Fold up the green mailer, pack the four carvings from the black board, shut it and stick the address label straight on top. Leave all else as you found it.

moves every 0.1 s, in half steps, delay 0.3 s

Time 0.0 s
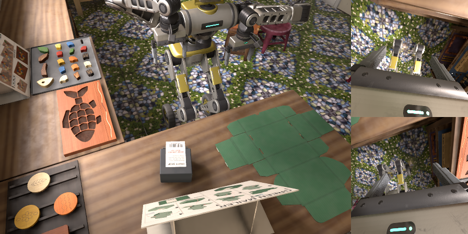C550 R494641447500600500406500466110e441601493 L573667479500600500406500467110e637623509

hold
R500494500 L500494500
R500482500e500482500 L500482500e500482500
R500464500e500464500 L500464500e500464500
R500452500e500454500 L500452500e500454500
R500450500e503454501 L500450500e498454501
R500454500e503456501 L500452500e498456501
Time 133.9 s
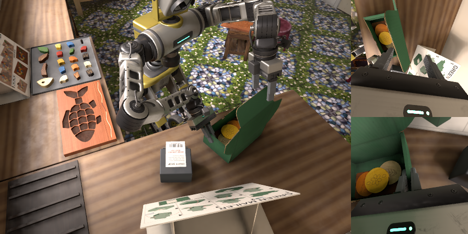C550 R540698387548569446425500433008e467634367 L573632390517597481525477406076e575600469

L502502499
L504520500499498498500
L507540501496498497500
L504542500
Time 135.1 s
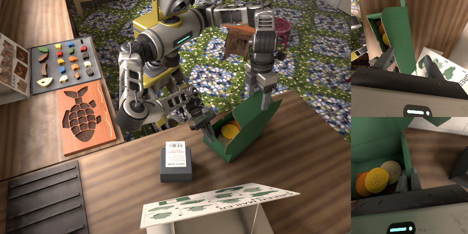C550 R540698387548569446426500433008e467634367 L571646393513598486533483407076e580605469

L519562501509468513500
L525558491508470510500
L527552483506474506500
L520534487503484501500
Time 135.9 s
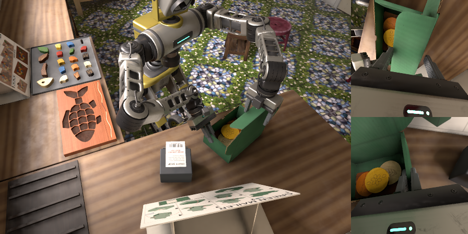C550 R540698387548569446425500433008e467634367 L576667393500600500567500426076e581618465

L506512494500500500460
L506516494500500500460
L506516494500500500490
L503510496499500498490
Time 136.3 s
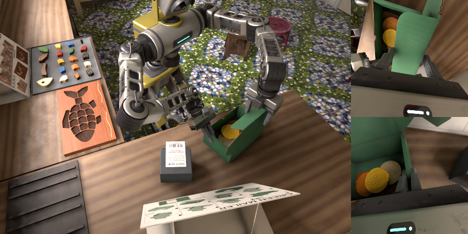C550 R540698387548569446425500433008e467634367 L577668393500600500568500426041e580618465

L501506497499500498469
L500504500
hold
hold
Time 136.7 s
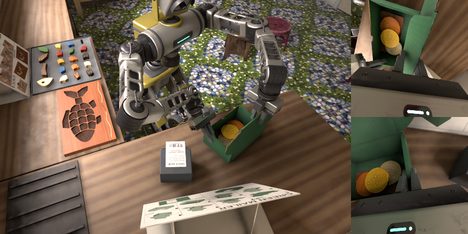C550 R540698387548569446426500433008e467634367 L578670392501600500567499426010e580619464

L500500500
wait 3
R500500500500500500540 L500500500500500500540
R500500500500500500540 L500500500500500500540
R500500500500500500530 L500500500500500500540
L502502499500500500535
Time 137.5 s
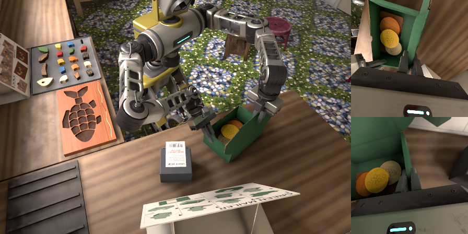C550 R540698387548569446426500433008e467634367 L578670392501600500567499426011e580619464

hold
hold
hold
hold
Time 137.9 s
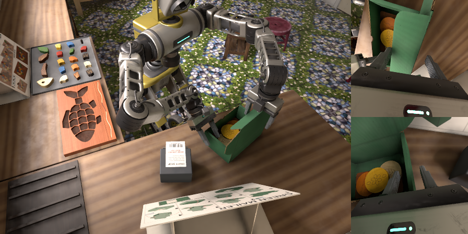C550 R540698387548569447426500433050e467634367 L578670392501600500567500426084e580619464

R499488498505500504500 L499500510
R497458499517500518500 L497496531
R489434492523494529500 L508494552
R474432473513474532500 L532494567
R459440450500456532500e404448508 L556496572
R448450435491444533500e397460516 L569496571
